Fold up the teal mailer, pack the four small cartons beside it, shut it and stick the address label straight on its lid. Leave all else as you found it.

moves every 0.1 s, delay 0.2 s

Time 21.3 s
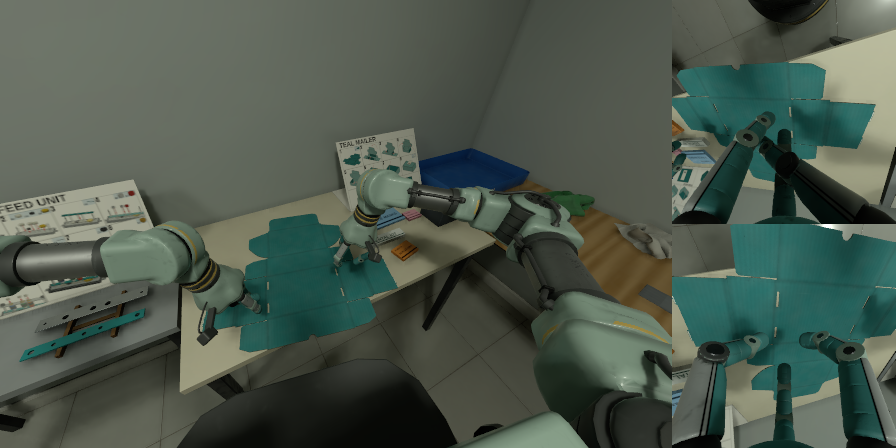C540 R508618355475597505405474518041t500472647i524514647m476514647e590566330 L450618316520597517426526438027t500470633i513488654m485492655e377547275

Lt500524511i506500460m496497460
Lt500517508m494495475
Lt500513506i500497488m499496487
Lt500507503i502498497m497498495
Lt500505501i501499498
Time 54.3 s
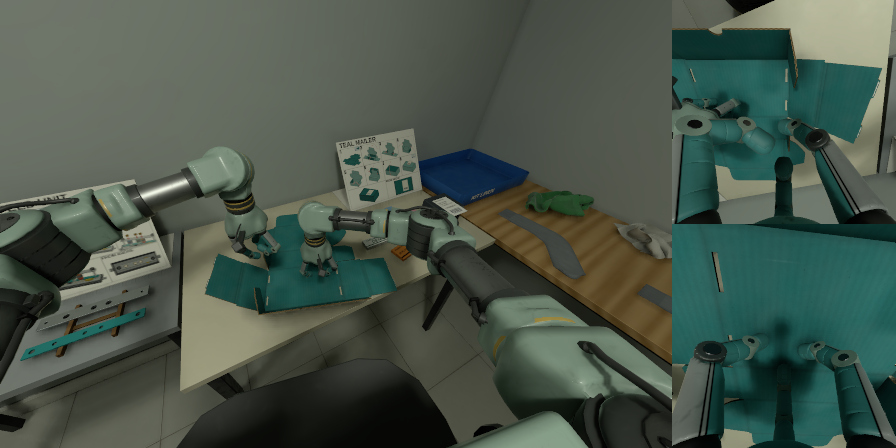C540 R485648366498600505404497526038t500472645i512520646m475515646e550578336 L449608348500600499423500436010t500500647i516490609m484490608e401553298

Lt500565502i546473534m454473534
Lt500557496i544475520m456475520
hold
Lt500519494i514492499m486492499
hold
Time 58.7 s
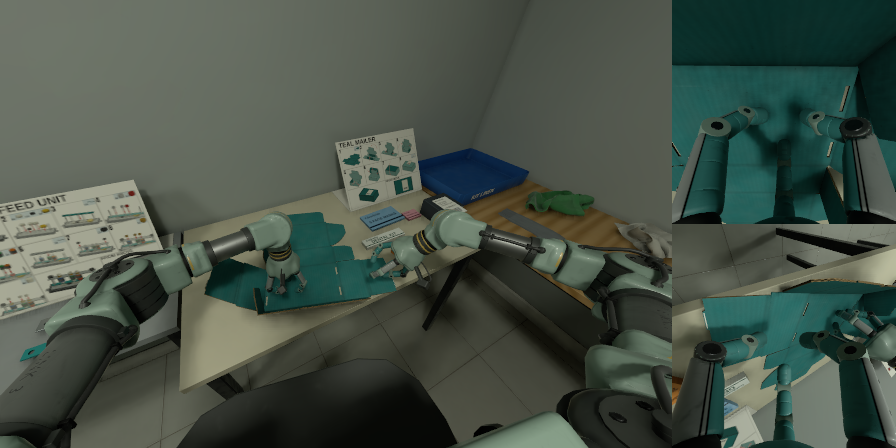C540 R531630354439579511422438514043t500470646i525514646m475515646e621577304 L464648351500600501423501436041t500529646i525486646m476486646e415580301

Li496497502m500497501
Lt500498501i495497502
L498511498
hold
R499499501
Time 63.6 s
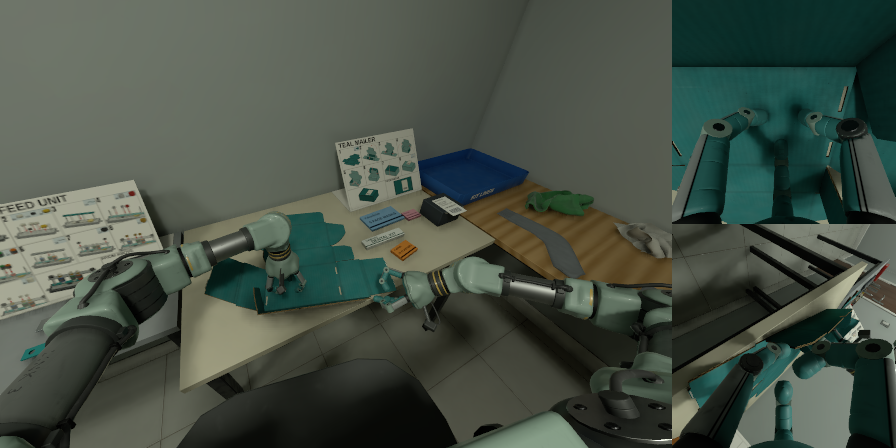C540 R529640336417556510445417506009t500500647i516509608m483509609e628582290 L463647351501600501423501436041t500527647i524485647m478481647e414580301

R486495528500497502500 L497512496499500501500
R489493533500492500500
R487493535500485500500
R484493534500480500500
R478492530500480500500
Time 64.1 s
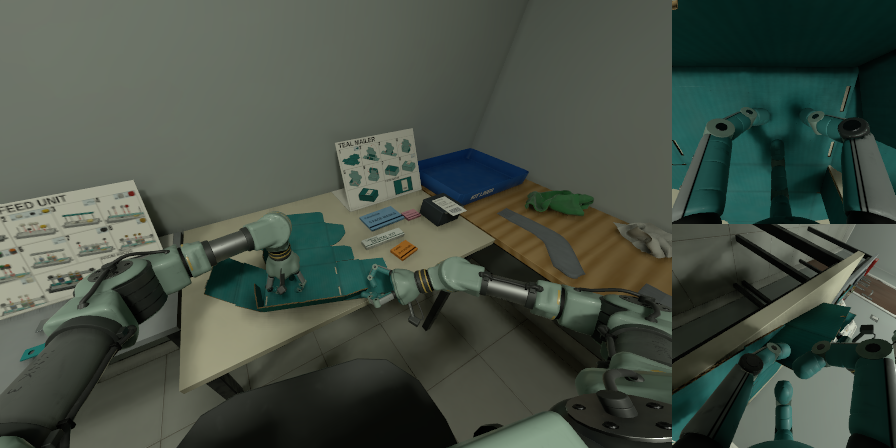C540 R521641344414550506450413503009t500500647i516509608m483509609e620592296 L463647351501600501423501436042t500529647i523486648m479478647e414580301

R473491524500483500500
R468490516t500500499
R465490508500494500500t500501499e473501524
R464489500498493498500
R464489493494489495500
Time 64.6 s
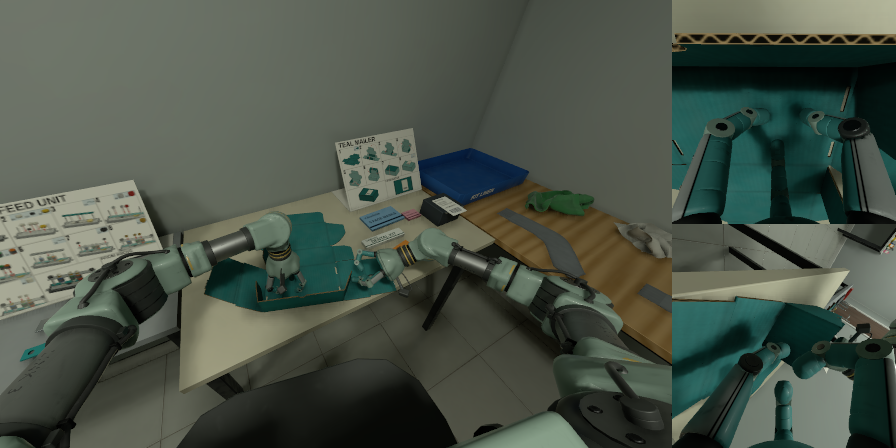C540 R512639354414550487451413492010t500499647i516509608m483509609e605596309 L464647351501600501423501436042t500529647i523487648m479478647e414579300

R466490487491484489500
R468492483489482483500
R471495478489482478500
R474498475490483474500
R478502472492486475500
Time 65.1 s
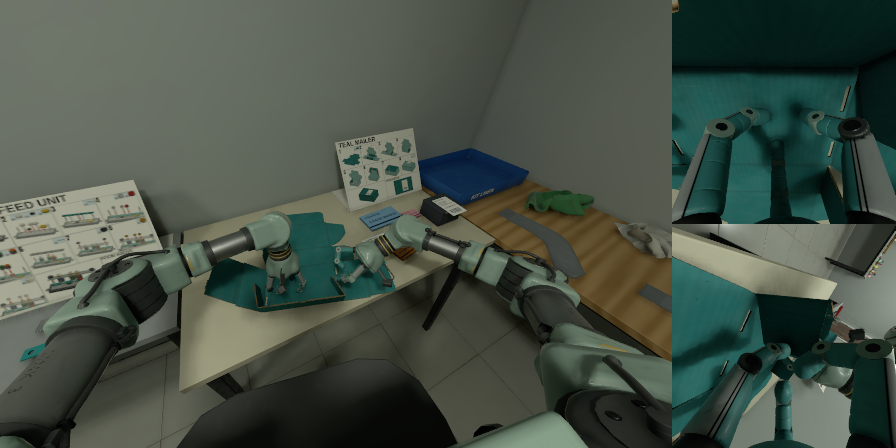C540 R499636349425557467443419491009t500500646i516509608m483509609e591591321 L464647351501600501423501436042t500529647i523487648m479478647e414579300

R482506471494489478500
R492504485498495491500
R505498506502503506500
R518495524507511519500
R527496531510517526500
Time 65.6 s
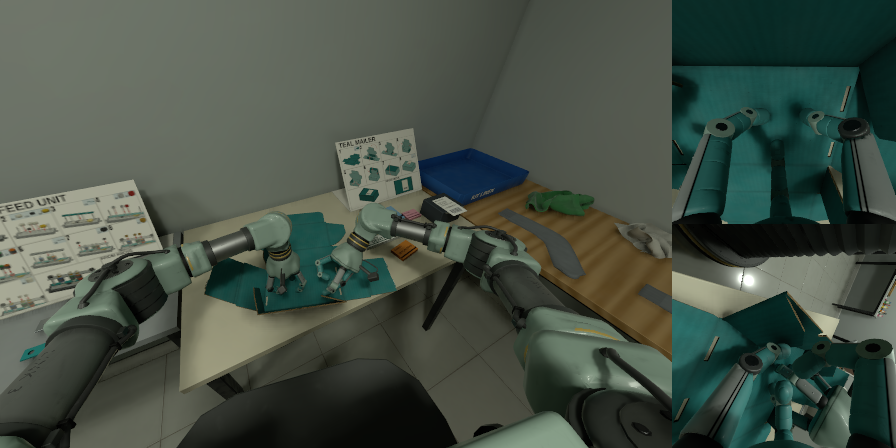C540 R493637340447570452425435487009t500500646i516509608m483509609e582587328 L464647351501600501423501436042t500529647i523487648m479478647e415579300

R534499530512519526500t500500501
R538501527512520523500
R543502523511517516500t500499500
R545502520508514509500e535503472
R539502524506514498500e525491486
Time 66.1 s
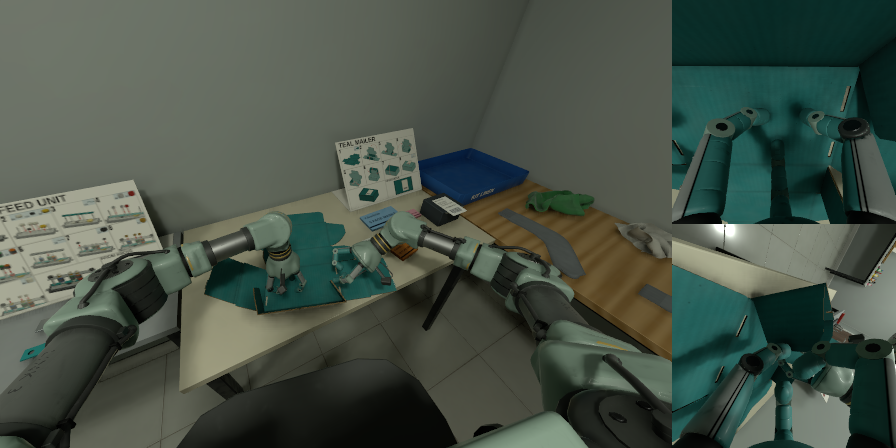C540 R503636351420554474447416492010t500501647i516509608m483509609e600595314 L464647351501600501423501436042t500529647i523487648m479478647e414579300

R527503532503517488500e513482500
R516504540501520480500
R509506545500522475500
R507507548499523473500
R506508550499523472500
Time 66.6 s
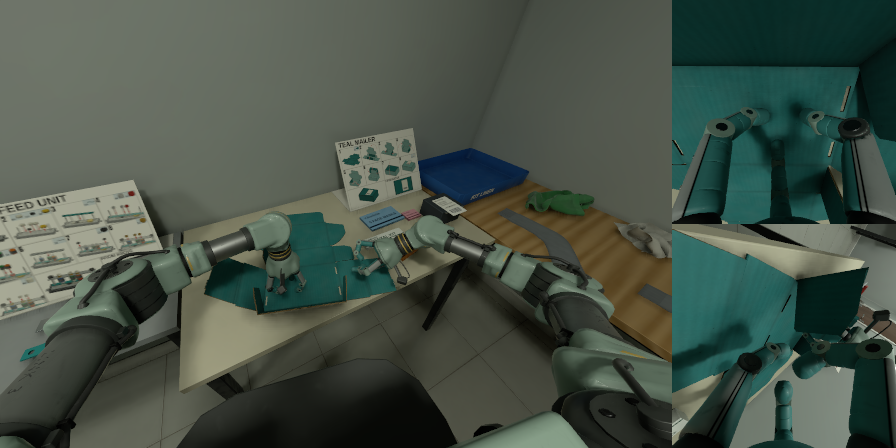C540 R516638364421562496438421499009t500500646i516509608m483509609e605589314 L464647351501600501423501436042t500529647i523487648m479478647e414580300

R505508552497522472500
R505509553496521471500
R504507542496516477500
R502504526498510485500
R502501511499505492500
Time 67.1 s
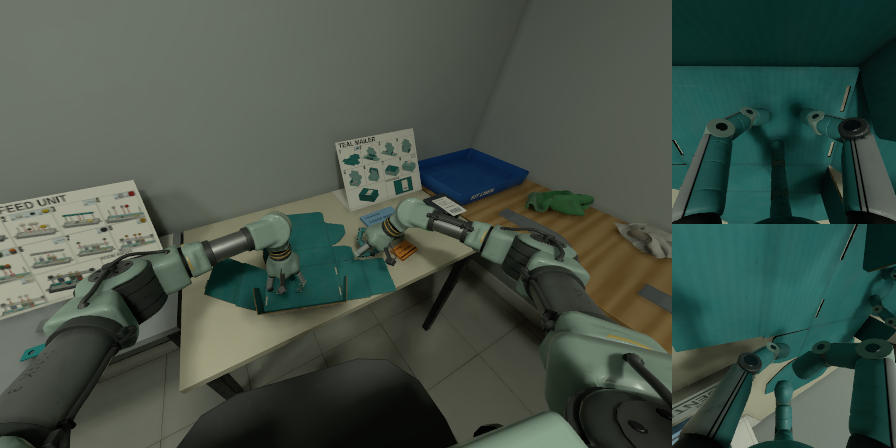C540 R519643384451586512417449522009t500500646i516509608m483509609e591581326 L464647351501600501423501436042t500529647i523487648m479478647e414579300

hold
hold
hold
hold
hold
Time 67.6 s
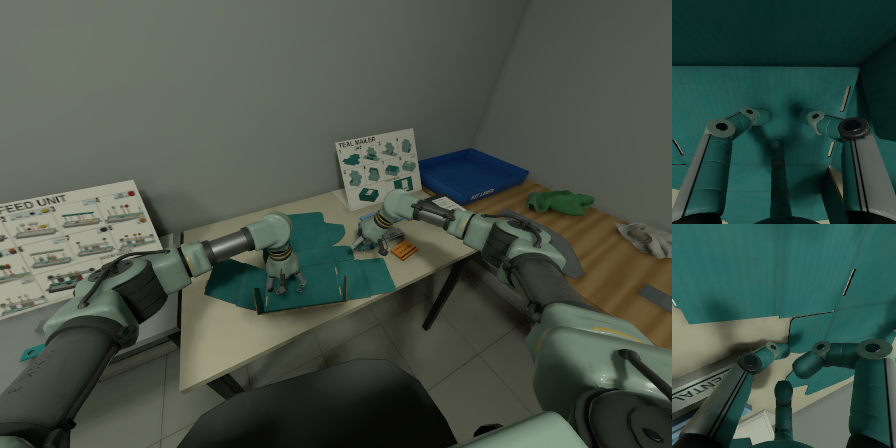C540 R520644389460591514414458529009t500500646i516509608m483509609e588579328 L464647351501600501423501436042t500529647i523487648m479478647e415579300

R498499499
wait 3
R499506499
R499513499
R497515498
R494512498
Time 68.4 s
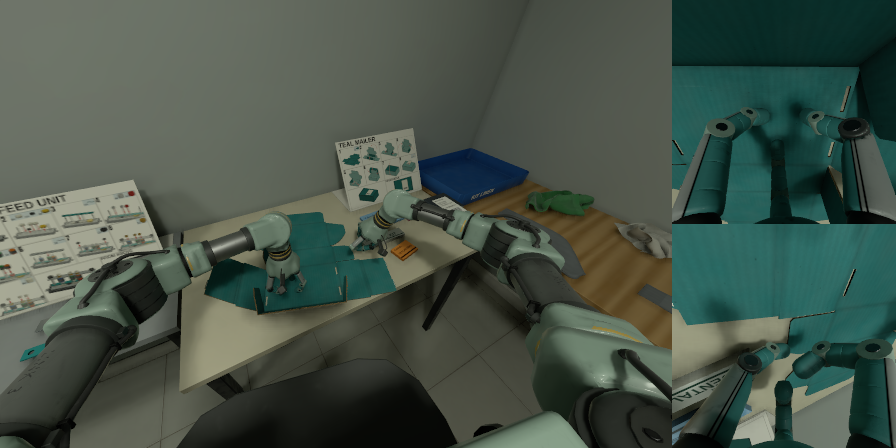C540 R520645389460591513414458528009t500500646i516509608m483509609e588580328 L464647351501600501423501436042t500529647i523487648m479478647e415579300

R492506498
R491503498
R491501498
R491500498
R493497498
